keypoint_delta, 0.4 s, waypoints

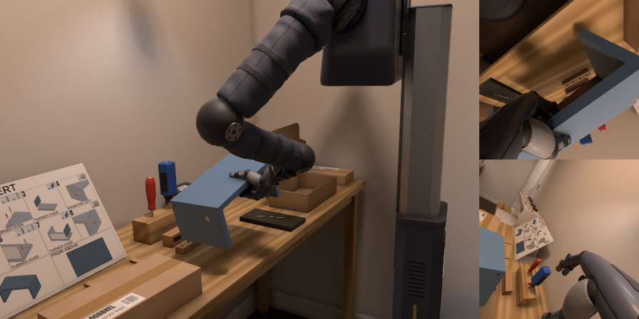R -16 190 1521, -34 93 -16, -84 -37 -39, 72, tips 14 3 124, 24 90 125, 7 91 126, -10 40 66, -22 39 60. L -26 352 1237, -84 -10 53, -5 -97 -25, 10, tips 17 -31 124, 25 -55 124, 3 -55 125, -12 -55 121, -27 -55 109. Base. Camera 569, -1 23 97, 100 4 0

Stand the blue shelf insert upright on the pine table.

R501500500503501501496498498t499500500i500500500m500500500r500500500l500500500 L495547493517490521507472507t497459479i494518491m502512494r501507497l500501500 B500500500
